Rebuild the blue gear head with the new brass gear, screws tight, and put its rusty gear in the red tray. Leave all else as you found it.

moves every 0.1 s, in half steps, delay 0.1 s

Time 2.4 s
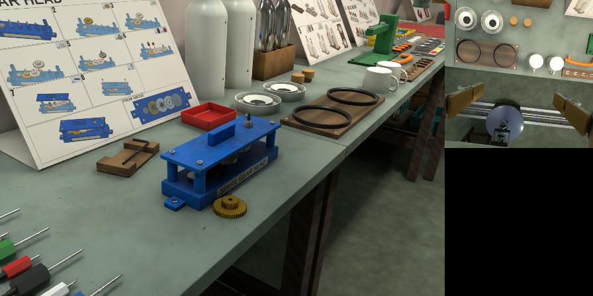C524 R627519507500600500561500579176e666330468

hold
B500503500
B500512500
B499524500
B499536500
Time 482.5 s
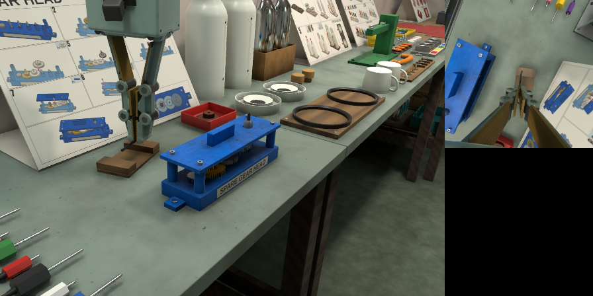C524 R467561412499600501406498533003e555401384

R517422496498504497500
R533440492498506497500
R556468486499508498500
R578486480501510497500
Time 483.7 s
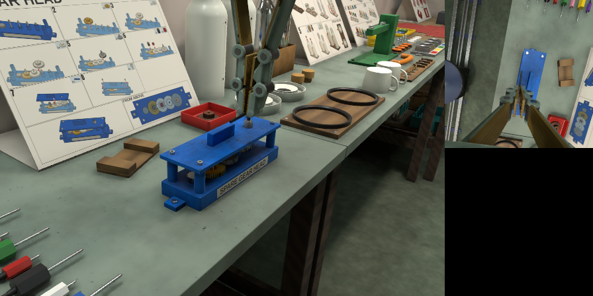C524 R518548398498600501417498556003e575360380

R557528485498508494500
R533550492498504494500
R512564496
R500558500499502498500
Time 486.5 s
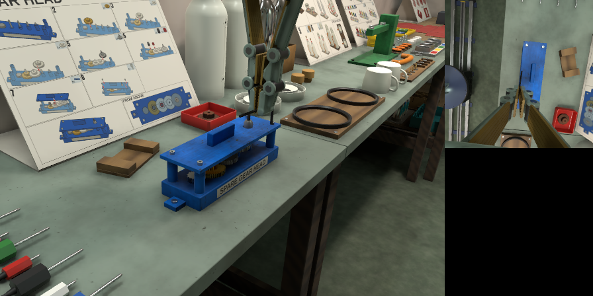C524 R517547404500600500426500568003e575362383

R487502531500560500500
R487502538500572500500
R488500542500576500500
R491500543501574502500
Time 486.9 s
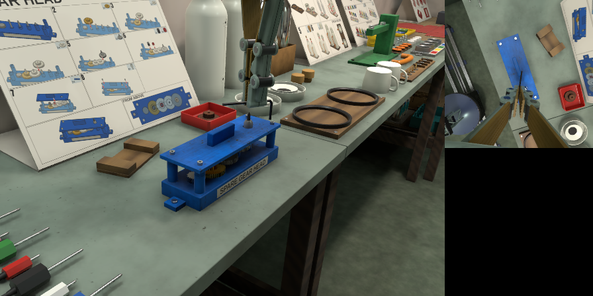C524 R515547412500600499469501595003e575364388

R494498541501570502500
R498498536503562501500
R499500527503550501500
R499502520502536499500
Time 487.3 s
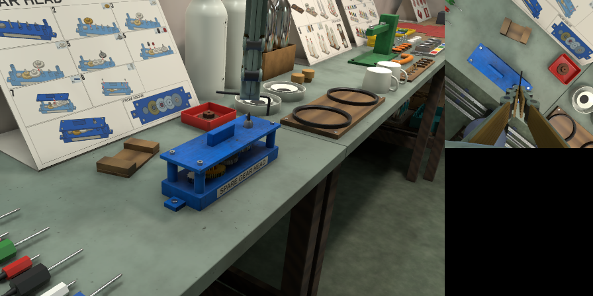C524 R514547419500600500515500599003e576366393

R498504511499520496500
R496510505499508491500
R497512502499502491500
R496510501499500491500
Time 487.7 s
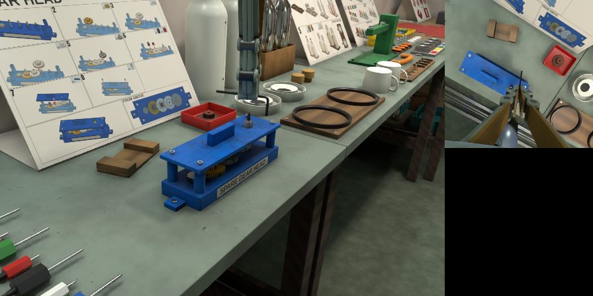C524 R514549421505600499525500597003e574370394

hold
hold
hold
hold
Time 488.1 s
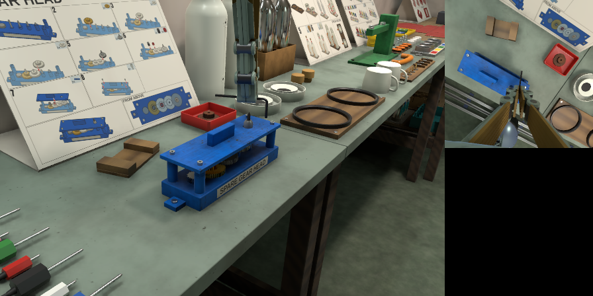C524 R513549421507600498525500597003e573371394

hold
R507500500499500503500
R514500500502500506500
R516500499
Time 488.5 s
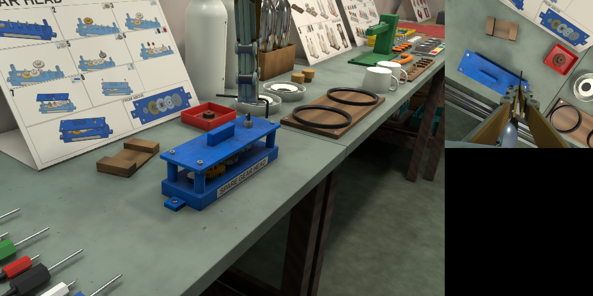C524 R515550421505600499525500597003e574370394

R512500499
R507502500
R504502499
R502502499
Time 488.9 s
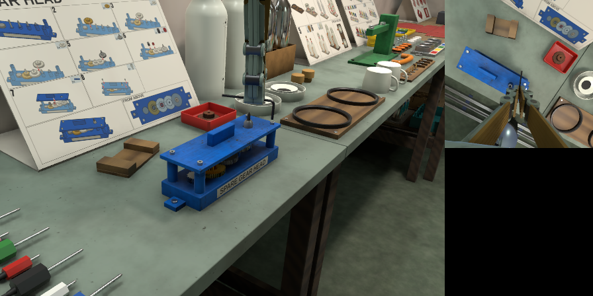C524 R517550421504600499525500597003e575368394

hold
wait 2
R498502501
R498506501
hold
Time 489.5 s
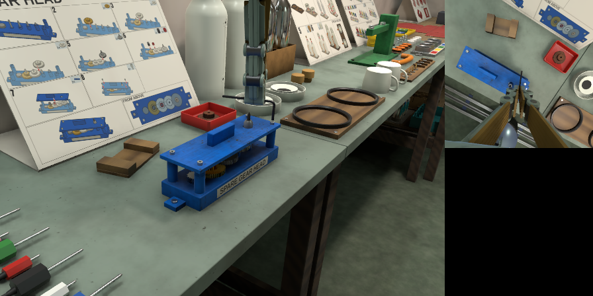C524 R516550421504600499525500597003e574369394

R500504500500502500500
R499504503500508500500
R498506504500516500500
R499506506499520503500
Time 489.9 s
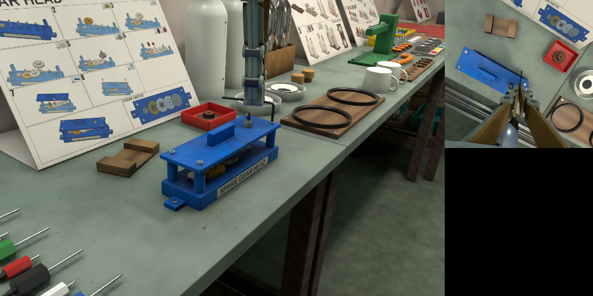C524 R516551421505600499529500596003e574370395

R502506503499522503500
R505506504501524502500
R508506504501524502500
R509506506501524502500
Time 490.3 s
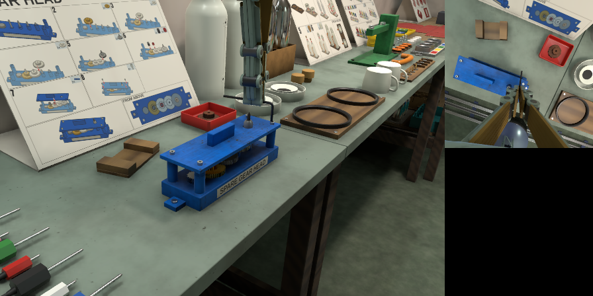C524 R517551422504600498544500590003e575369396

R509506506500524500500
R507506507500524500500
R508504509500524500500
R508504509500524500500
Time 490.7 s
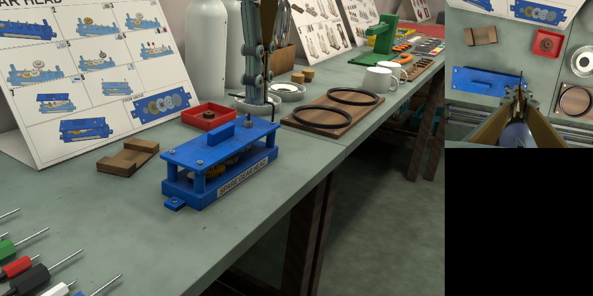C524 R518551424504600497559500581003e576369398

R506504508500522500500
R505502507500524500500
R505500507500528500500
R507500507502534499500
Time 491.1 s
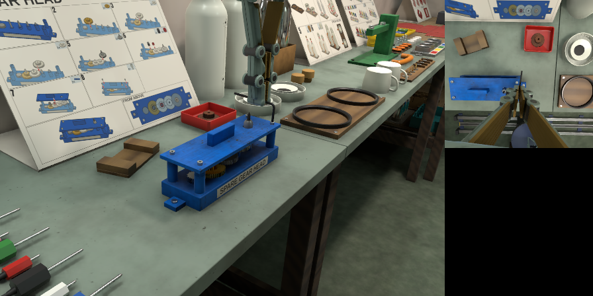C524 R519552425503600496573501568003e577369399

R509500506502538499500
R511500505503538501500
R512500504501538502500
R512500504500538500500
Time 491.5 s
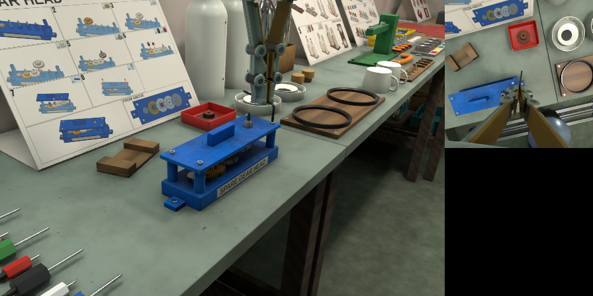C524 R521551426501600498589501546003e578367400

R512500504499540498500
R514500503501540497500
R513500501501538497500
R513500501501538497500
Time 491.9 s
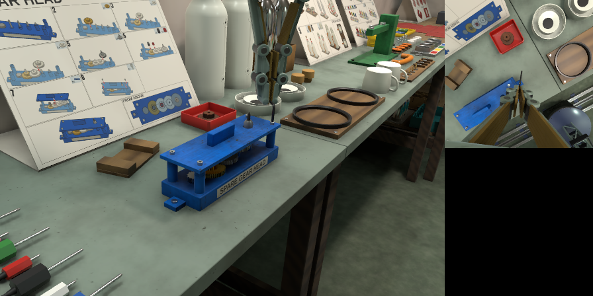C524 R524551427499600498598501517003e579366401

R513500498501538497500
R513500498501540497500
R513500498501540497500
R514500495499538496500
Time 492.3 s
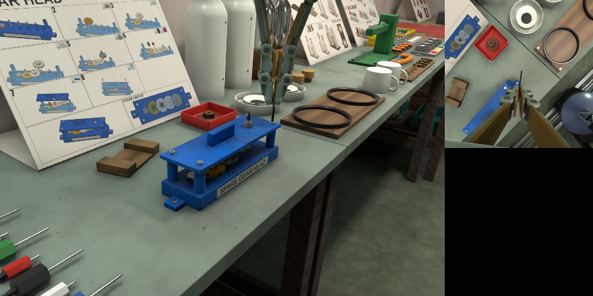C524 R526551427498600498599502488003e580365401

R513498494501538497500
R513498494501540497500
R512498492501540497500
R512498492499540496500
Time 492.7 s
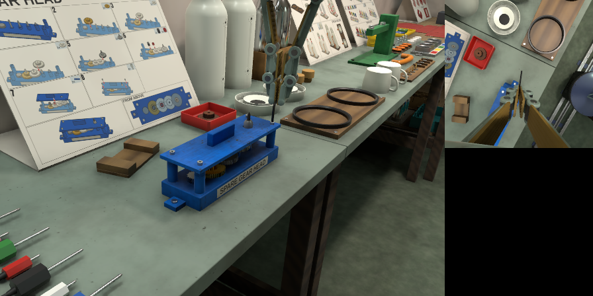C524 R528551426498600500592502460003e581363400

R510498490499540496500
R510498490499540496500
R509498489501540497500
R509498489499540498500
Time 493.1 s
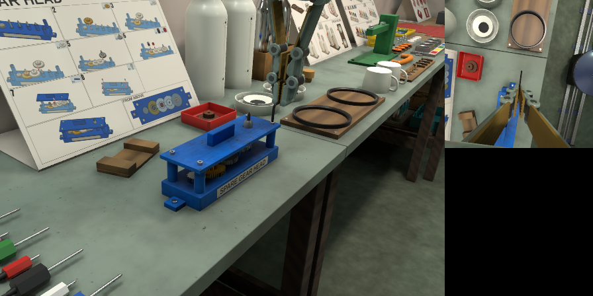C524 R531551425499600501577501436003e581362399

R508498487498542497500
R508498487498542497500
R507498485496542498500
R506498484497542499500
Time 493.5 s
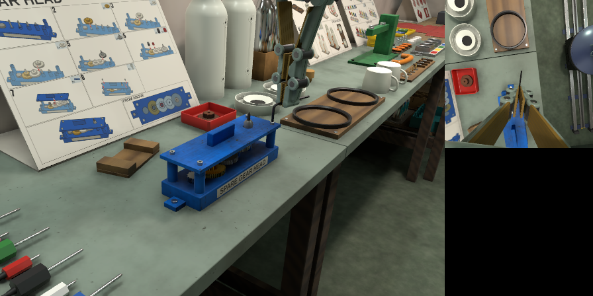C524 R532551423499600501555501417003e581362398

R504498485497540499500
R504498485497540499500
R501498484496540498500
R501498487496526498500
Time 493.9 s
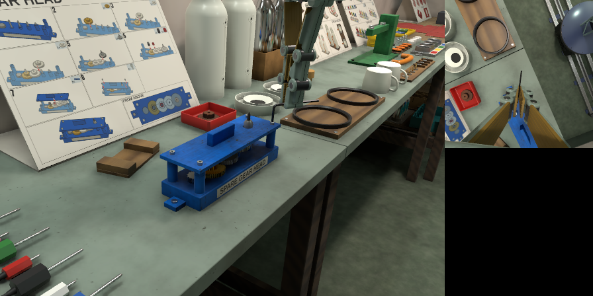C524 R533551421500600502529502404003e581361396

hold
hold
R499498498498492501500
R498498501498482501500
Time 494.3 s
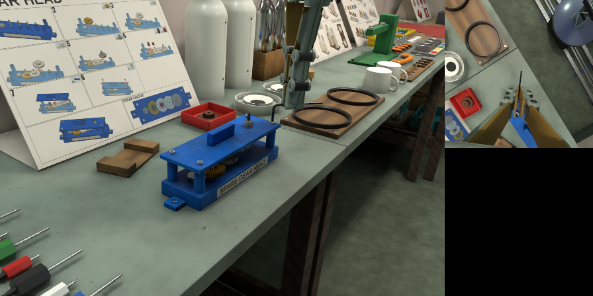C524 R533551420500600501524500403003e581361397

R497496502500480500500
R497496502500482500500
R497494502499488503500
R498494501499492503500
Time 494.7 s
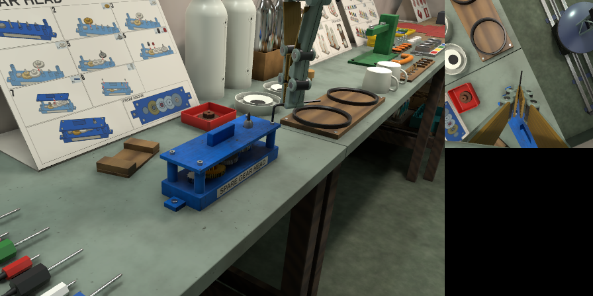C524 R533551421501600501536500407003e581361397

R497492499498494501500
R497494499499496498500
hold
R500498500500498500500
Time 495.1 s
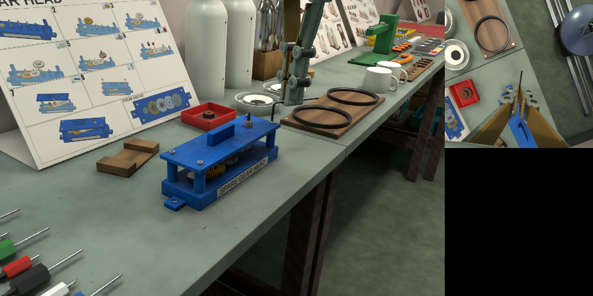C524 R533550421500600500539500408003e582360397

hold
hold
R497492502500494500500
R496486505500484500500
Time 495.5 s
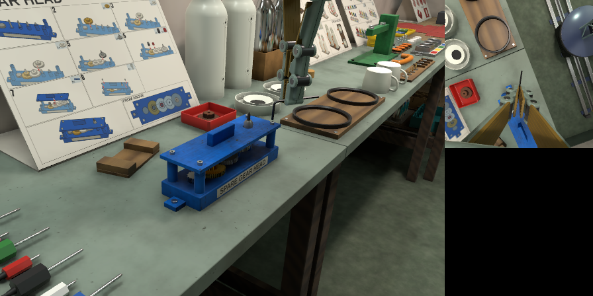C524 R533550421500600500540500408003e582360397

R492486510500466500500
R486496515500450500500
R479502519500434500500
R476502519500424500500
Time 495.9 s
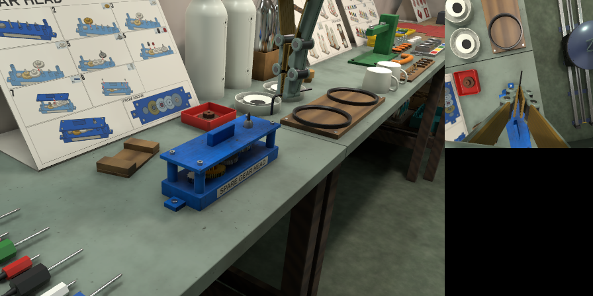C524 R530547424500600500566500425003e582360398

R473500516501422502500
R471500515501422502500
R469500512501420502500
R468500507501418502500
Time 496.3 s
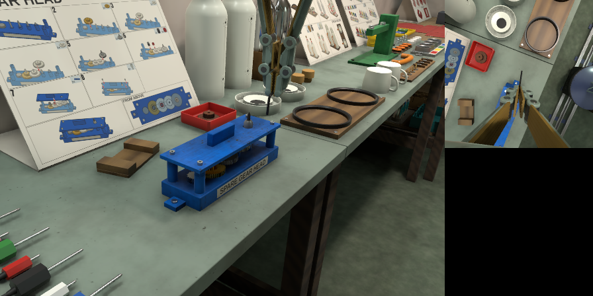C524 R525547427500600500597500474003e580363399

R468500503501418502500
R470500502501420502500
R470500499501420502500
R469500494501420502500
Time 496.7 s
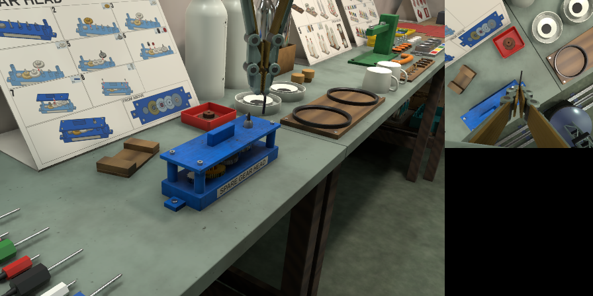C524 R518548428500600500594500535003e578366398

R472500490501420502500
R474502487501420502500
R477500484500420500500
R480500485500420500500
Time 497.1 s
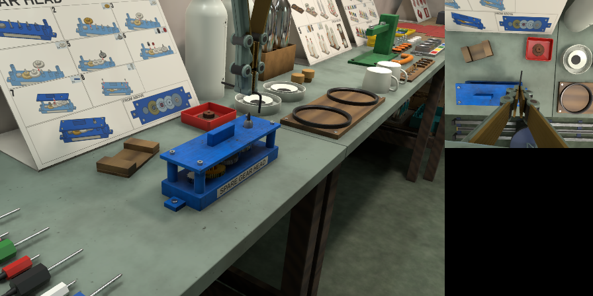C524 R512548426500600500556500583003e575368396

R481500484500418500500
R485498481499418503500
R491500480500418500500
R495500479500420500500
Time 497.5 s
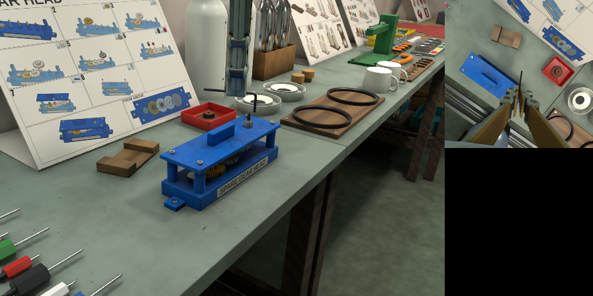C524 R508547422500600500498500600003e574369393

R496500481500420500500
R500498483500420500500
R503498486498428501500
R502500489498438501500
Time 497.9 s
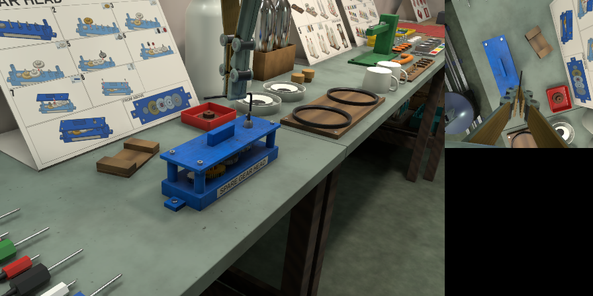C524 R508547418500600500441500581003e573368391

R503502491499454498500
R503504493501470497500
R499510496505484497500
R498510497507494495500
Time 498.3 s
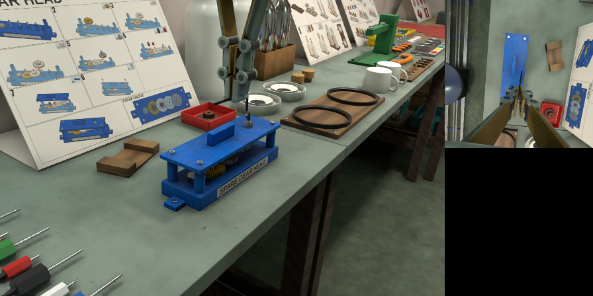C524 R508548416501600500419500559003e572369389

R499508498
R500502500
hold
hold
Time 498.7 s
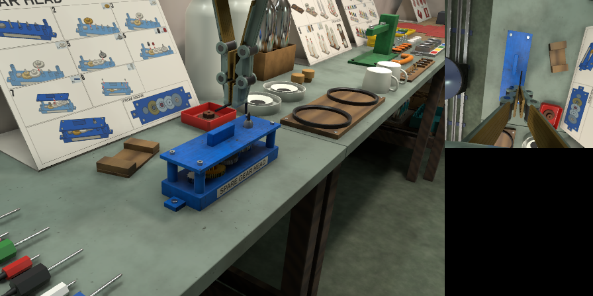C524 R508549416502600503419500558003e571370388

hold
R503500508498498501500
R506502513497498502500
R506502513
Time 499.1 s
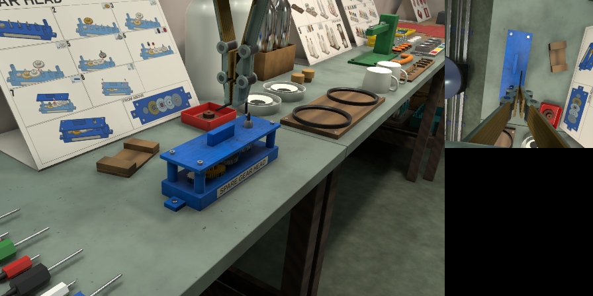C524 R509549417502600502418500557003e572370390

R504502509
R502502506
R501504504
hold
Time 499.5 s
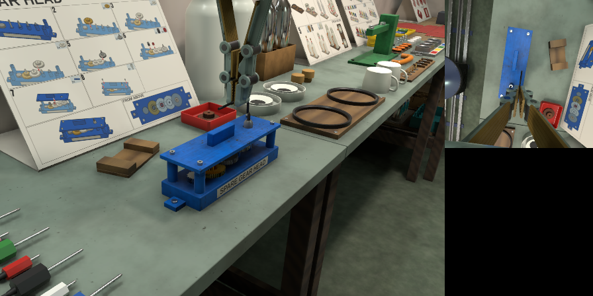C524 R509550419501600501418500557003e572370391

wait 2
R500502500
R500504500
R500506500
R500506500
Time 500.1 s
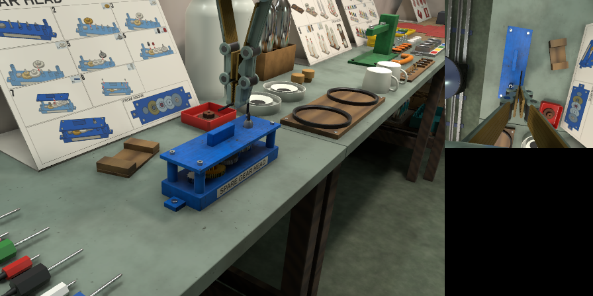C524 R509551419501600502418500558003e572371391

R498504501500508500500
R496504501500516500500
R494502502498520501500
R497502502499522503500
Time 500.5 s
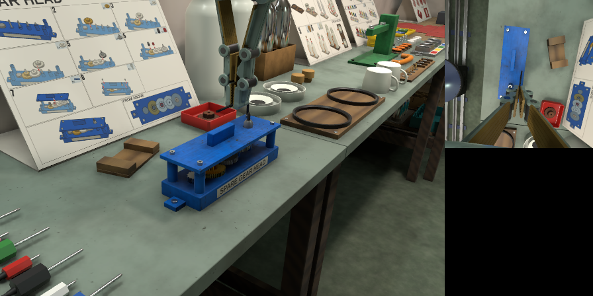C524 R509551419502600502423500564003e571372391

R498504504499524503500
R499504506500524500500
R497504507499524498500
R497504509498522501500
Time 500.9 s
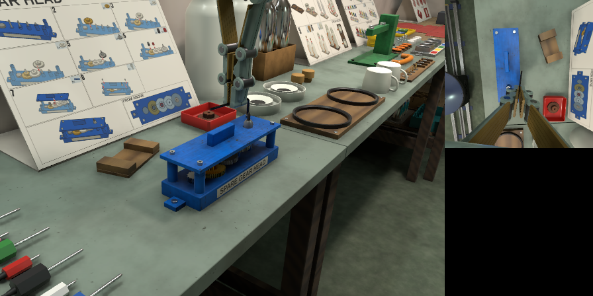C524 R508551420502600502435500576003e571372392

R497504509499524503500
R495504511501524502500
R495504511502524499500
R494504509503524501500
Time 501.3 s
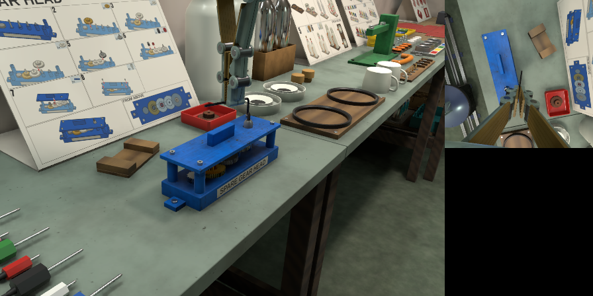C524 R507551422502600500449501586003e571374393

R494504509502526503500
R494504509501528502500
R495504511501534502500
R496504512501538502500
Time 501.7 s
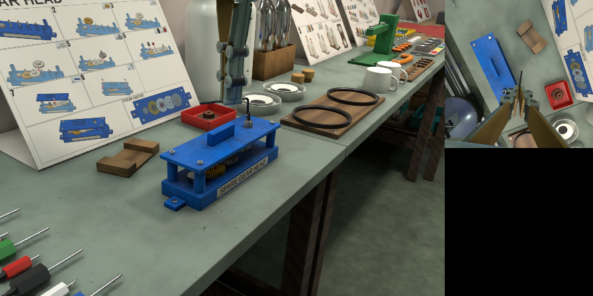C524 R506551423503600500468501595003e571375394

R499502513501540504500
R500504514502540503500
R500504514501540502500
R500504514502540499500
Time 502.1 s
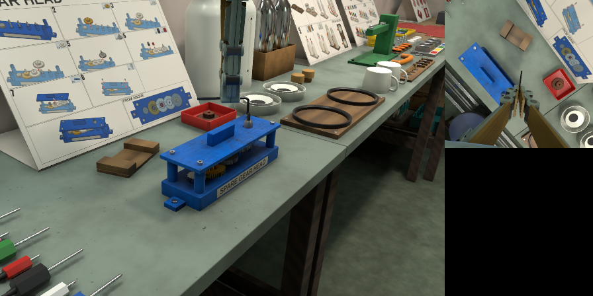C524 R506551426501600499495501600003e572375396

R502504513501542502500
R505502514502542503500
R505502514503540501500
R505504514502540499500
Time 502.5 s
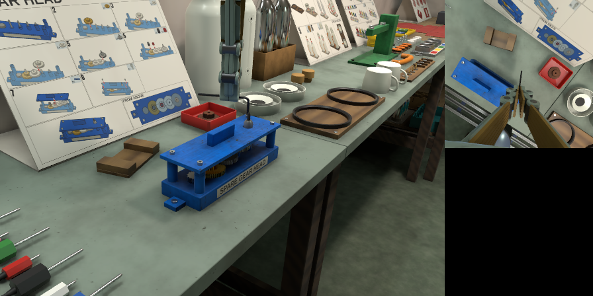C524 R506551428500600499525501597003e573374398

R506504513502542499500
R509502513503542501500
R508502512502542499500
R508502512502542499500
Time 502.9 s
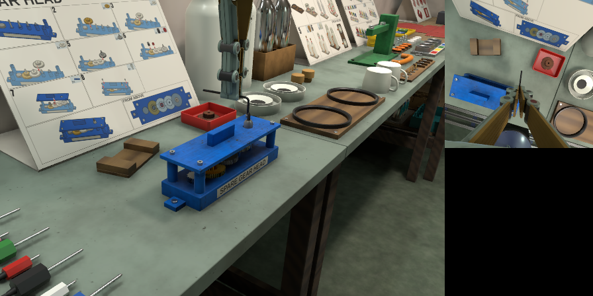C524 R507551430500600499551501586003e574374400

R511502512502542499500
R512502511502542499500
R511502509503542498500
R513502508503544498500
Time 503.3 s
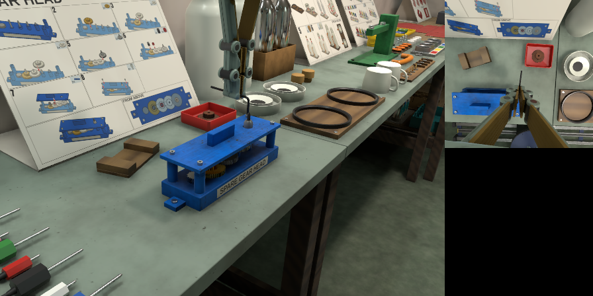C524 R509551432499600499573501568003e575373401

R513502508501544497500
R515502507499544498500
R515502507501544497500
R516502506501544497500
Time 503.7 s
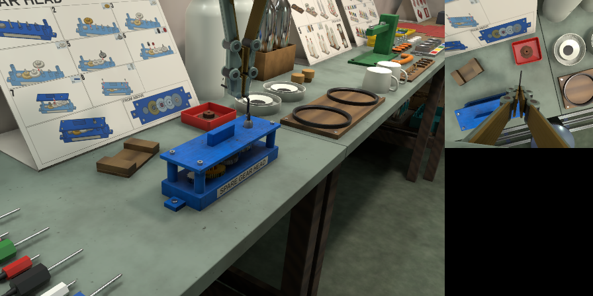C524 R511551434498600499590502544003e576372402

R515502504501542497500
R517502503501544497500
R517502503501544497500
R518502502501544497500
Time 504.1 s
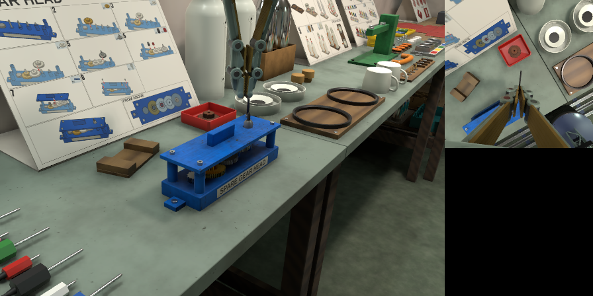C524 R513551434499600500599501516003e577371402

R517502500499544496500
R516502499498542497500
R513502498499528498500
R510502500499514498500
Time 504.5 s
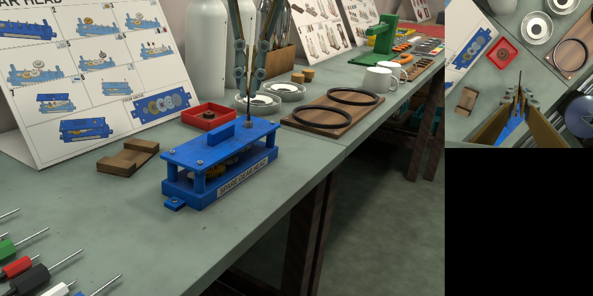C524 R515551435499600500599501490004e577370403

hold
R507502500
R506502498501504497500
R504502499501492497500
